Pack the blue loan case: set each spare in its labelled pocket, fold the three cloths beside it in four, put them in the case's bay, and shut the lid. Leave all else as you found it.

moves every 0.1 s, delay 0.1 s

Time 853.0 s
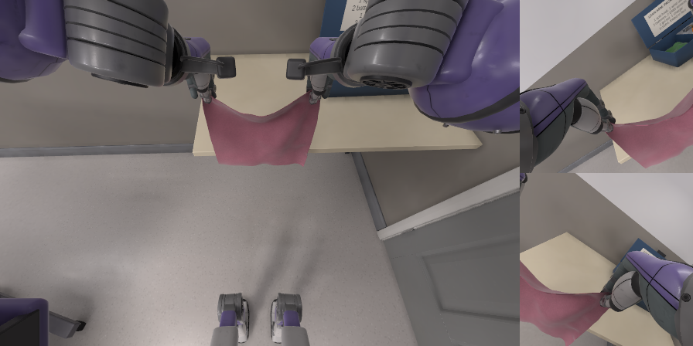C559 R526563332499598521499479598000t511539625i518549625m503548625r487547622e600537288 L476563331500598521501521402000t513459625i522452625m505449626r487453622e405497283 E500560

hold
hold
hold
hold
hold
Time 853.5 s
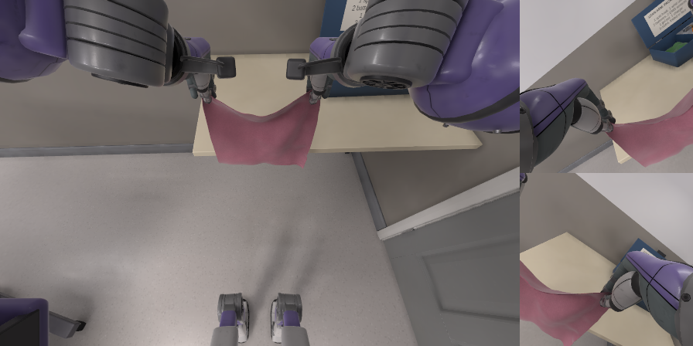C559 R526563332499598521499479598000t511539625i518549625m503548625r487547622e600537288 L476563331500598521501521402000t513459625i522452625m505449626r487453622e405497283 E500560

hold
hold
hold
hold
hold
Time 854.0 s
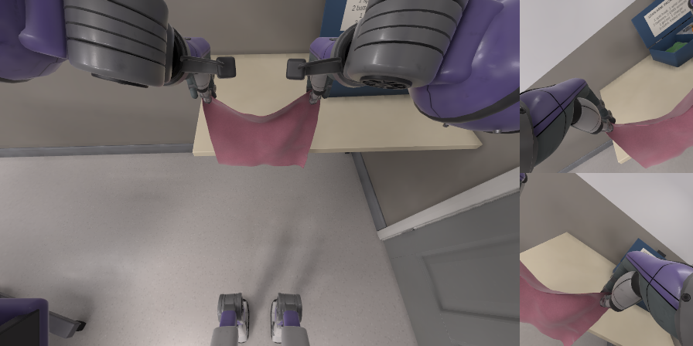C559 R526563332499598521499479598000t511539625i518549625m503548625r487547622e600537288 L476563331500598521501521402000t513459625i522452625m505449626r487453622e405497283 E500560

hold
hold
hold
hold
hold
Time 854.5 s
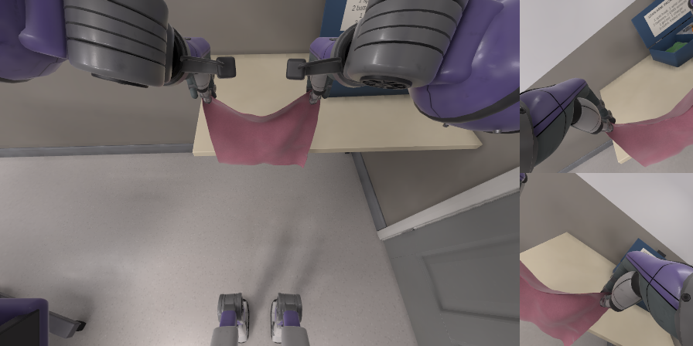C559 R526563332499598521499479598000t511539625i518549625m503548625r487547622e600537288 L476563331500598521501521402000t513459625i522452625m505449626r487453622e405497283 E500560

hold
hold
R501505500 L499505500
R502512500 L498511500
R503519501 L497518500
